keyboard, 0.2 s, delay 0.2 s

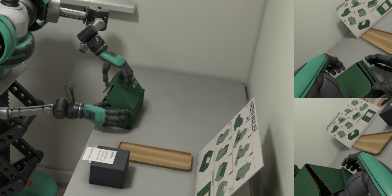R -10 893 1662, 79 2 61, 61 1 -79, 73, tips 16 3 124, 21 91 125, 4 91 125, -12 91 122, -27 92 108. L -27 823 1728, 18 98 -6, -95 19 25, 61, tips 16 -7 124, 21 -82 126, 4 -83 125, -13 -84 121, -27 -83 109. Base. Camera 975, 5 45 89, 99 -11 0

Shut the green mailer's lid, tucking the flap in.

L> x9 thumb -1 -9 1 middle 0 -2 0 ring 0 2 0 little 0 1 0
